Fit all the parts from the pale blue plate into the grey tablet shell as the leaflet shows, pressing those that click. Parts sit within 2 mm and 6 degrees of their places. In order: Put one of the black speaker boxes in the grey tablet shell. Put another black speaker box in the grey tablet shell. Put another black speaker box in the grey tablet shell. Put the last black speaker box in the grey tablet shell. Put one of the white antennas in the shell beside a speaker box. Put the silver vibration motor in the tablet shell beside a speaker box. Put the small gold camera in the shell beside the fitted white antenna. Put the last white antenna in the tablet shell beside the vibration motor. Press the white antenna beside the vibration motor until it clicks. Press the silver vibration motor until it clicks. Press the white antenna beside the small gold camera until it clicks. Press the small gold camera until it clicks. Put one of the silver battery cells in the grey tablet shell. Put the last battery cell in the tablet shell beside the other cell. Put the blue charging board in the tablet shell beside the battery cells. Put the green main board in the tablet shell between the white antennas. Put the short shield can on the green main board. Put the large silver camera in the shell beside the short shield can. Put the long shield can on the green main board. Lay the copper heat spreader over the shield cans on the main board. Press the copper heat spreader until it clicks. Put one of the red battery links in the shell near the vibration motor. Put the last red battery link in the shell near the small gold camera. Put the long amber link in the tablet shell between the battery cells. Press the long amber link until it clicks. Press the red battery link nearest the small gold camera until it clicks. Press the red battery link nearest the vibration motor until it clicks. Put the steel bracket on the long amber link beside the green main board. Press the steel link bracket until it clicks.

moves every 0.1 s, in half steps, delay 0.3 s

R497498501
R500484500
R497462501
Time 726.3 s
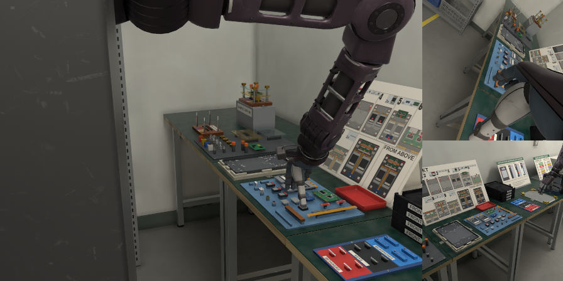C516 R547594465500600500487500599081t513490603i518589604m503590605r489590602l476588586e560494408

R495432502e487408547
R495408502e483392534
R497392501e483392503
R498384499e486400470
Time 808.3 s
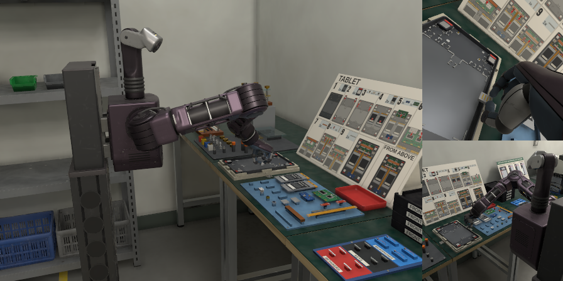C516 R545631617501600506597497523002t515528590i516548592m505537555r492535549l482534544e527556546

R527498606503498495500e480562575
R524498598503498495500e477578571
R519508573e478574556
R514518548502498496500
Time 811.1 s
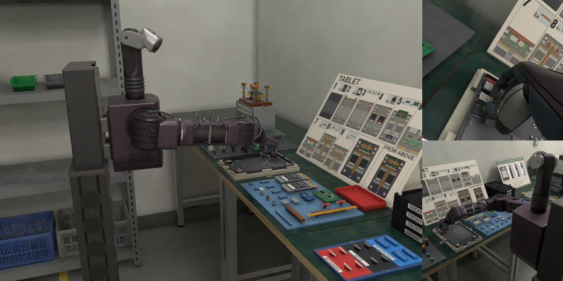C516 R555636653506598519596489524004t515527590i516549592m505538554r492535549l482534544e521587571

R495466484500498500500i499500500m500499502r500500502l500499502
R491472453497492501500i499500500m500499504r500500503
R484488422496486503500m500499504l501499503
R480498402495482502500m500500504r499500503l501499502
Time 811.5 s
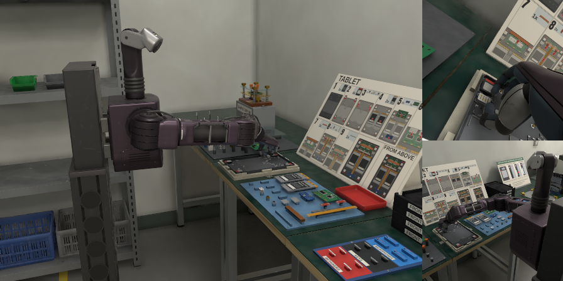C516 R555634653506598519596489524008t514525590i516554592m505538556r492535550l482534545e521586571

R480498395495482502500l500499502e525490389
R479498392493482501500r500500502e517486387
R479500392493482501500l500500501e509482386
R479502392492480503500r500499501
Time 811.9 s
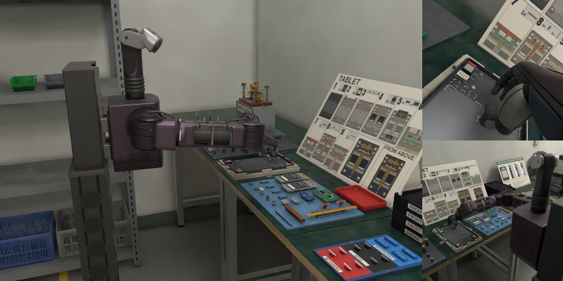C516 R552632637504598517594491534008t514525590i515554592m505536561r492535553l482533548e527584556

R478500394494480504500
R478500394494482504500
R479500392492482503500
R479500392492480503500e467482393
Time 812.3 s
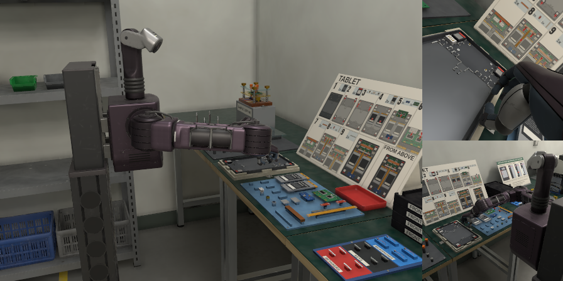C516 R548632615501599514589493546008t514525590i515554592m505537562r492534555l482532550e529582533

R479500392492480503500e458478389
R479500392495480502500e449480393
R478500394495482502500
R479500404495484502500
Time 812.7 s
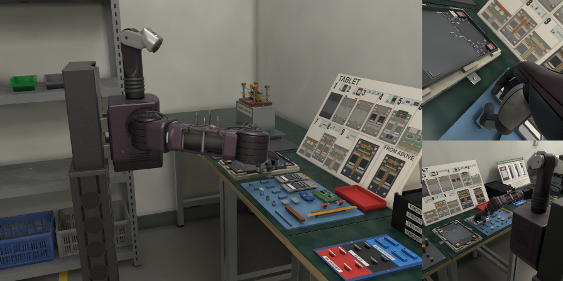C516 R544632593499600509582496557008t514525590i515554592m505537562r491534555l482532550e525580511

R482500417495486502500
R488512440495488502500
R493520465
R497518487
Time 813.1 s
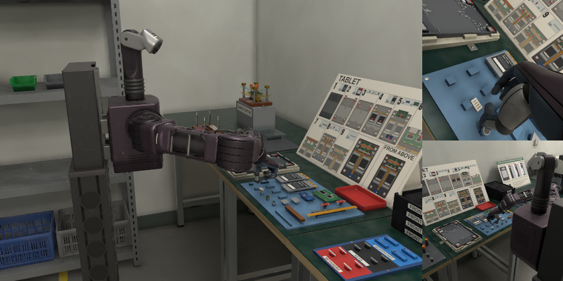C516 R541632575497600506575498566008t514525590i515554592m505537562r491534555l482532550e514577490

hold
hold
hold
R499506502
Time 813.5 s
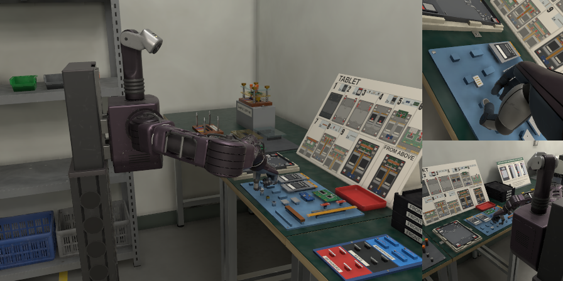C516 R539635566496600504572500570008t514525590i515554592m505537562r491534555l482532550e508577483

R499512502500498500500
R499514502
R499512502
hold
hold
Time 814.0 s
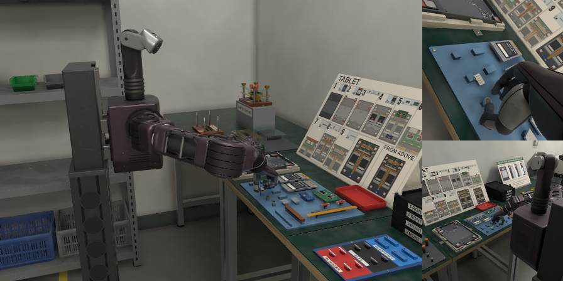C516 R539636566496600504572500570008t514525590i515554592m505537562r491534555l482532550e508578483

hold
Rt500505500i500495500
hold
Ri501495500
Ri501495500
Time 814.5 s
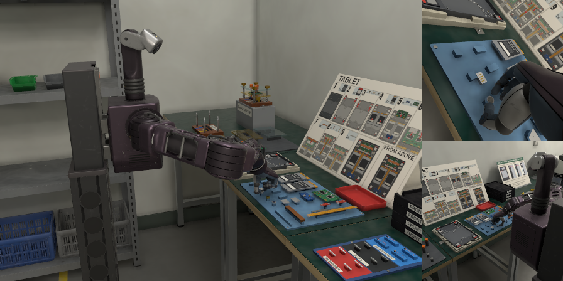C516 R539638566496600504571500570008t514525590i515554592m505537562r491534555l482532550e508579484

Rt500498499i500498498
Rt500501498i500496497m500500498r500500498l500501499
R497496501m500500497l501500498
R497486501t501504499r500500497l501500498
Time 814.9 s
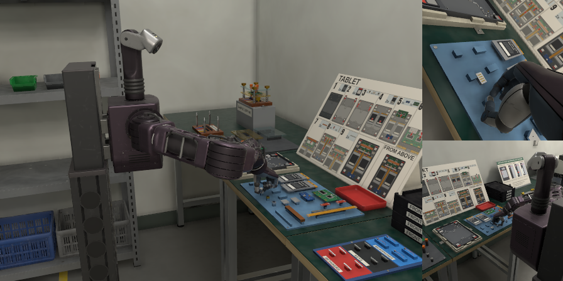C516 R539637566496600504571500570002t514528591i516549593m505537562r491534555l482532550e508579484

R502474510500502500500m500500497l501500498
R506464523500506500500r500500498l500500498
R516468548501512498500t500505498i500497499m500500497r500500498l500500498
R528482577501518498500r500500498e558490570
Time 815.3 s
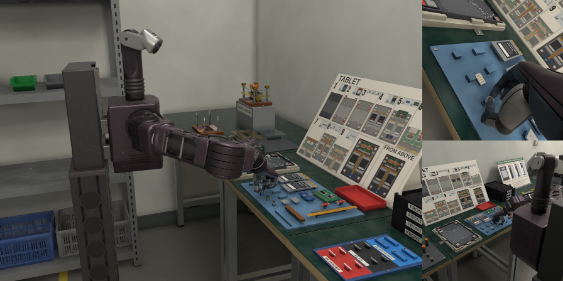C516 R539636566496600504571500570002t515527590i515548591m506537559r492534553l483533548e508578483

R535496599502524496500m500500498r500501498l500501498
R537500607502526496500
R537500607502528496500
R539498608503528495500
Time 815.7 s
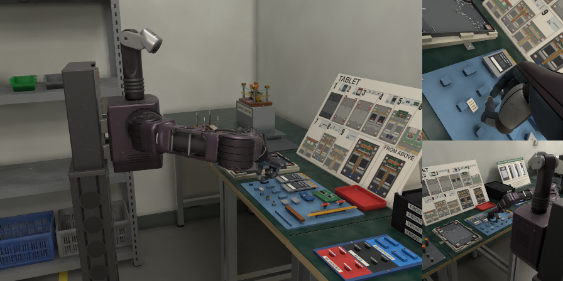C516 R543631577497600505578499563002t514528590i515548591m506537556r492534550l482533545e514576491

R539498608503528495500t501504498i501496498m500501499r500501499l500501499e535510619
R538500610503528495500e527506624
R536500606503526495500e516506618
R532502595503524495500e507496614
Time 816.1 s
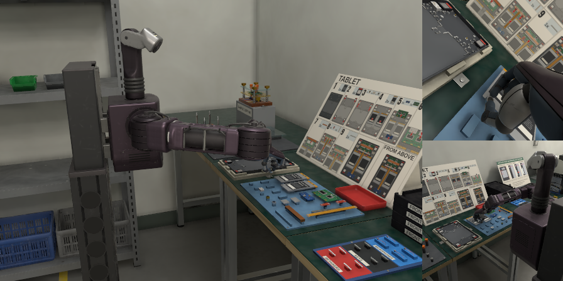C516 R551631598501600506588497547002t514528590i515548591m506537555r492534549l482534544e526578514

R526504576502520496500e500486592
R517514549502514496500
R509516527
hold
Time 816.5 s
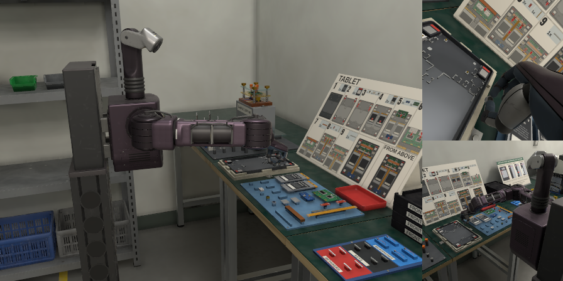C516 R559631619504600507595494531002t515528590i516548591m506538554r492535548l482535543e530578538

hold
hold
R500502500497500505500
R500504500495500513500
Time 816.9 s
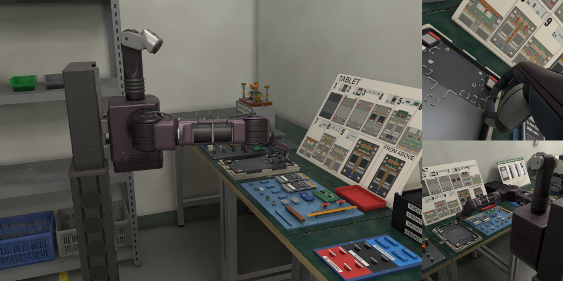C516 R561634624505600508596493526002t515528590i516548591m506538554r492535548l482535543e529579547

R497504501493498519500
R497504501492498520500
R497504501494498517500
R497506501494498512500
